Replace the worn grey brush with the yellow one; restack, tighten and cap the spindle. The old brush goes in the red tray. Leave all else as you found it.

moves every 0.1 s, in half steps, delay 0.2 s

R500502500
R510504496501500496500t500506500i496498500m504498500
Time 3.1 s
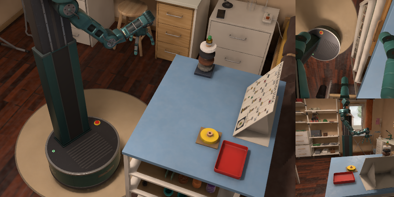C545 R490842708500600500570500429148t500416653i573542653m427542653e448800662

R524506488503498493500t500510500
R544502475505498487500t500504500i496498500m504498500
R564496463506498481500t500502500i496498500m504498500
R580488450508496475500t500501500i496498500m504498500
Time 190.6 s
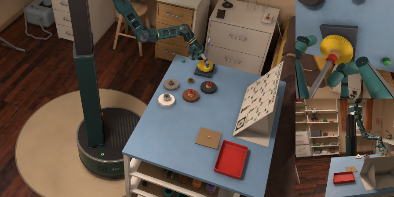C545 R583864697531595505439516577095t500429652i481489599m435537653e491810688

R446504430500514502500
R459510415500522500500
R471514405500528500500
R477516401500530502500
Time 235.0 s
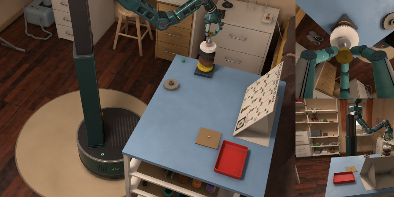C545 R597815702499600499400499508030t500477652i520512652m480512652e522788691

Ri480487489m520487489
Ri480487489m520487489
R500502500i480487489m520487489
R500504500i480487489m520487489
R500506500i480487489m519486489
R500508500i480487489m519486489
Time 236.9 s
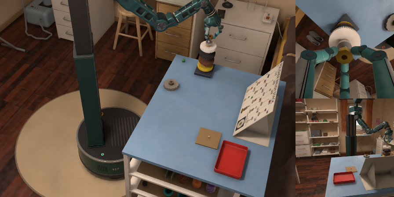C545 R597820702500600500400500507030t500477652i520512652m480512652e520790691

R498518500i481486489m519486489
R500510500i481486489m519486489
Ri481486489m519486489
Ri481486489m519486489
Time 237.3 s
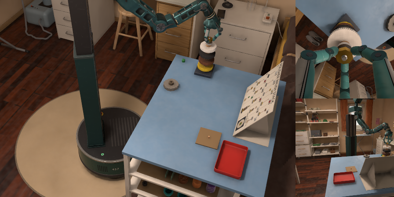C545 R597824702500600500400500507030t500477652i520512652m480512652e519792690

Ri481486489m519486489
R500502500500506500500i481486489m519486489
R500500500500538500500i481486489m519485489
R500500500500570500500i481486489m519485489
R500500500500586500500i481486489m519485489
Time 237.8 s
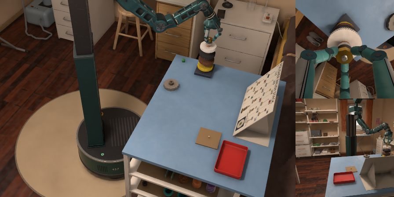C545 R596824702500600500402500519030t500477652i520511652m480512652e519791691

R500500500500588500500i481486489m519485489
R500500500500588500500i481486489m519485489
R500500500500590500500i481486489m519485489
R500500500500588500500i481486489m519485489
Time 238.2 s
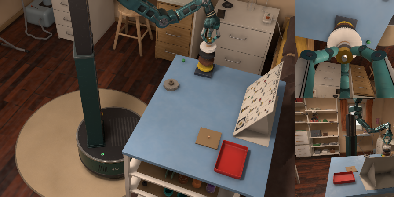C545 R596824702500600501428500569030t500477652i520511652m480512652e522787695

R500500500498588500500i481486489m519485489
R500500500500584502500i481486489m519485489
R502500500500578500500i481486489m519485489
R500500498500554500500i481486489m519485489
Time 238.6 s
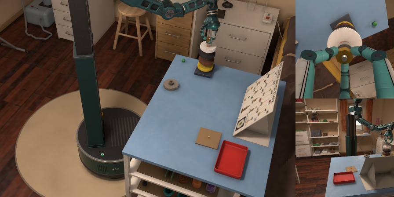C545 R597824702500600500494500600030t500477652i520511652m480512652e532771700

Ri481486489m519485489
Ri481486489m519485489
R500500498500500500500i481486489m519485489
Ri481486489m519485489
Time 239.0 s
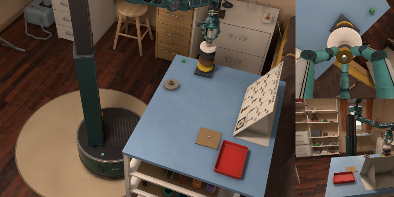C545 R597824702500600500517500598030t500477651i520512652m479512652e536762701

Rt500516493i483487490m517486490
Rt500507497i492494496m508493496
Rt500499500i500500501m500500501
R502500498500498500500t500499500i501500500m499500500
R502500500500496500500t500498500i501501500m499501500
R502502500500476500500t500498500i501501499m499501499
R500504500500446500500t500496500i502501499m497502499
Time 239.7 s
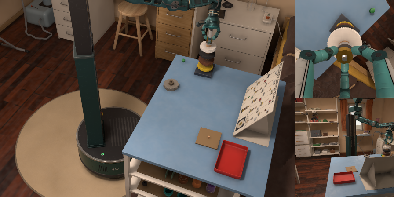C545 R597823702500600500517500599034t500475652i522513653m478513653e536762701

R500504500500428500500t500495500i505503499m495503500
R500504500500412500500i506503500
R500504500500398500500t500497501i504502501
R498504500500392500500
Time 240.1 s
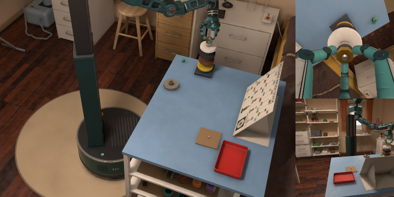C545 R597823702500600500483500599040t500471652i524514652m475514652e531773700

R500502498500392500500
R500502498500390500500
R500502498500394498500
R500502498500428498500
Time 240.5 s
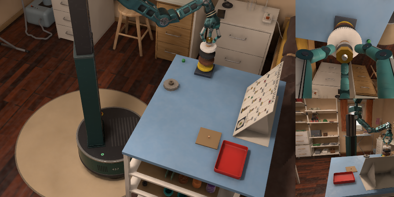C545 R597824702499600500413499548047t500468653i528516653m473516652e521789694

R500502500500470500500
R500502500502494500500
hold
R500504500t500503500i498499500m501500501
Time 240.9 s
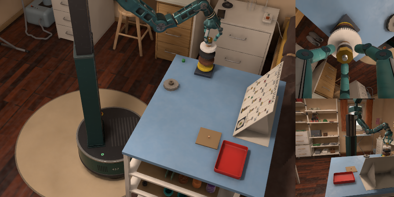C545 R597823702500600499400500507047t500468653i528516653m473516652e519791691

Rt500508500i493496500m506497501
R500502500500502500500t500513500i489494500m510494500
R500502500t500506500i492495500m508495500
R500502500500506500500t500506498i493496497m507496497
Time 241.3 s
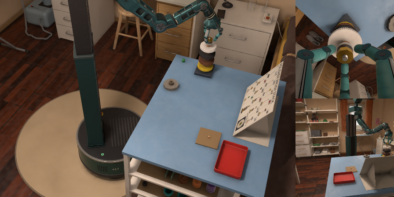C545 R597824702500600500400500507040t500473653i525514653m475514653e519791690

R500504500500538502500t500511495i487492493m513492493
R500504502500580502500t500517491i480488488m520488488
R500502502500604500500m520488489
R500502502498610500500t500518491i478487488m522487488
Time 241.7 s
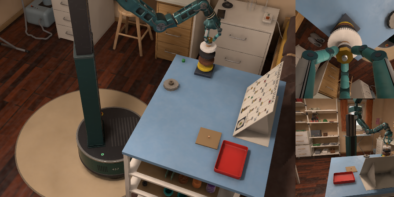C545 R597824701499600501404499528031t500477653i521512652m479512653e520790693

R500500502498612500500m522487488
R502500502498610500500
R502500500500598500500
R502500500500582500500
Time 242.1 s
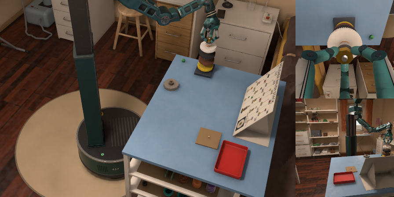C545 R597824702500600500455500590030t500477652i521512652m479512652e528778699

R502500500500572502500
R502500500500550502500
R502500500500522500500
hold
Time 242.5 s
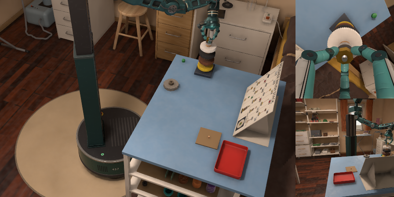C545 R597824702500600500513500599030t500477652i521512652m479512652e536762701

hold
Rt500512495i486491493m514491493
R502500500500494500500t500503499i496498499m504498499
R502500500500468500500t500499500i501500500m499500500
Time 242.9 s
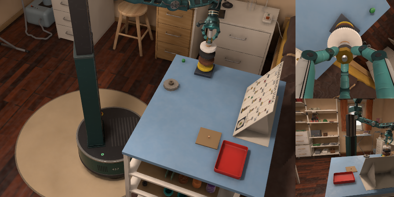C545 R597824702500600500518500598030t500477652i521512652m479512652e536762701

R502500500500440500500t500499500i501501500m499501500
R500502500500426500500t500498499i501501499m498501499
R500504500500412500500t500498499i501501499
R500504502500396500500t500494500i505503500m495503500
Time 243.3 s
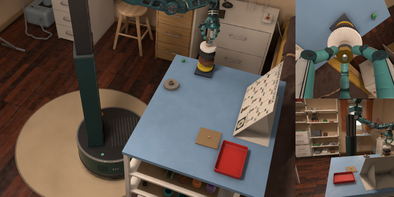C545 R597823702500600500487500599035t500475653i523513653m478513652e530774700

R500504500500390500500t500494500
R498504498500390500500m496503500
R498502498500390500500t500498500
R500502498500398498500m499501500
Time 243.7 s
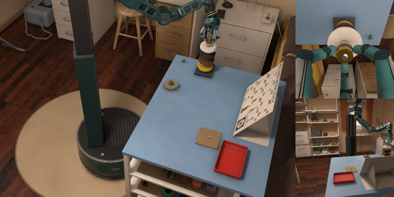C545 R597824702499600500422499562045t500469652i527515652m474515652e522787695

R502502498500436498500
hold
R500504500500496500500
hold
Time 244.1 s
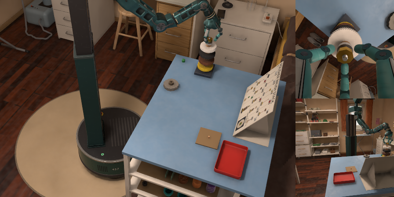C545 R597823702500600500400500508047t500468652i528516652m472516652e519791691

hold
R500502500500502500500t500502500i498499500m502499500
Rt500508500i493496500m507496500
R500502500500502500500t500511500i490494500m510494500
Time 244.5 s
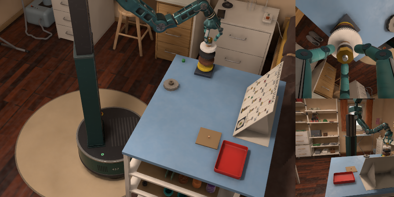C545 R597824702500600500400500507047t500468652i528516652m472516652e519791691

R500502500500510500500t500511500i490494500m510494500
R500502500500548500500t500501500i497498499m503498499
R500504500500588502500t500506496i489494494m511494494
R500504502500606500500t500513492i481489488m519489488
